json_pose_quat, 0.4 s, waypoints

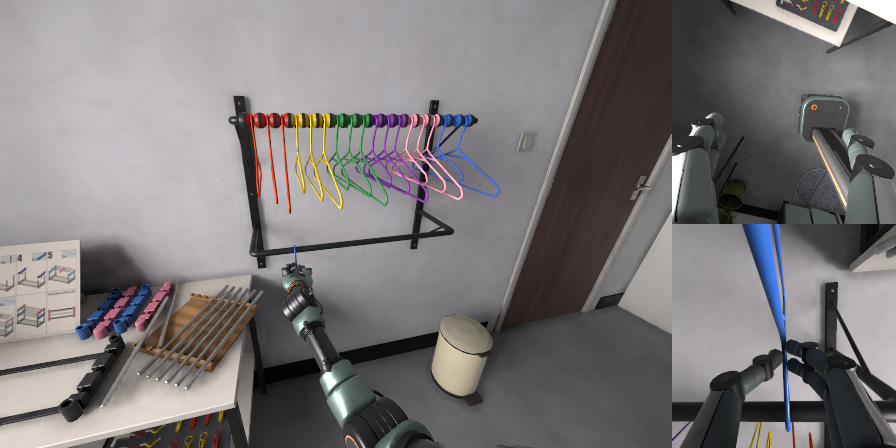R 825 -288 167, 93 -32 -17, 33 95 0, 2, tips 0 -10 146, 12 9 147, -12 10 147. L 349 400 353, 0 0 -100, 0 -100 0, 126, tips 0 75 145, 12 -74 147, -12 -74 147. Base. Head -30 23. Camera 133 -45 642, 80 -46 -39, -50 -87 0
{"right": {"position": [0.825, -0.288, 0.167], "rotation": [0.637, 0.126, 0.753, -0.107], "gripper": 0.002, "thumb": [0.000, -0.010, 0.146], "index": [0.012, 0.009, 0.147], "middle": [-0.012, 0.010, 0.147]}, "left": {"position": [0.349, 0.400, 0.353], "rotation": [0.002, 1.000, 0.000, -0.001], "gripper": 0.126, "thumb": [0.000, 0.075, 0.145], "index": [0.012, -0.074, 0.147], "middle": [-0.012, -0.074, 0.147]}, "base": [0.000, 0.000, 0.000], "head": [-0.525, 0.402]}

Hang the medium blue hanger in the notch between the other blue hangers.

{"right": {"position": [0.822, -0.288, 0.177], "rotation": [0.637, 0.124, 0.754, -0.105], "gripper": 0.000, "thumb": [0.000, -0.003, 0.143], "index": [0.012, 0.005, 0.145], "middle": [-0.012, 0.006, 0.144]}, "left": {"rotation": [0.002, 1.000, 0.000, -0.002]}}
